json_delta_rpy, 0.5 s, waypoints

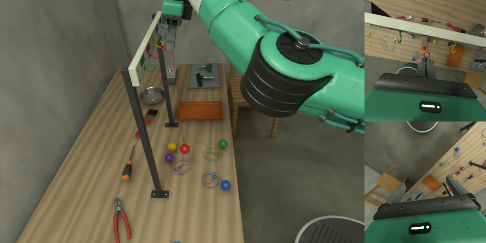R 594 -60 623, 0 0 -100, 0 100 0, 110. L 772 310 554, 16 13 -98, 60 -80 -1, 3. Camera 327 733 811, 54 -53 -66, -75 -66 -8

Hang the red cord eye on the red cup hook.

{"right": {"position": {"x": 0.0, "y": -0.2, "z": 0.0}, "rotation": {"roll": 0.0, "pitch": -0.1, "yaw": 0.0}}, "left": {"position": {"x": 11.2, "y": 9.2, "z": -2.5}, "rotation": {"roll": -0.8, "pitch": 0.6, "yaw": -0.8}, "grip": 0.00}}
